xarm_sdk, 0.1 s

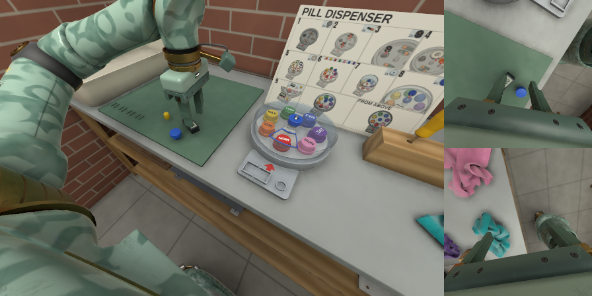R 359 -523 219, 0 1 -100, -100 0 0, 110. L 464 266 90, 0 0 -100, -99 -17 0, 47. Base. Head 32 50. Camera 237 41 330, 55 34 -77, 53 -85 0
right.set_servo_cartesian([359.1, -523.4, 218.6, -179.9, 0.3, -89.7])
right.set_gripper_position(850)
left.set_servo_cartesian([463.9, 266.2, 90.2, -179.9, -0.3, -80.2])
left.set_gripper_position(363)
base.move(0.0, 0.0, 0.0)
head.move(31.9, 50.1)

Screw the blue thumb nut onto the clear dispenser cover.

right.set_servo_cartesian([359.8, -523.6, 218.0, -179.9, 0.2, -89.7])
left.set_servo_cartesian([440.6, 305.3, 71.1, -180.6, 0.0, -79.8])
base.move(0.1, 0.0, 0.0)
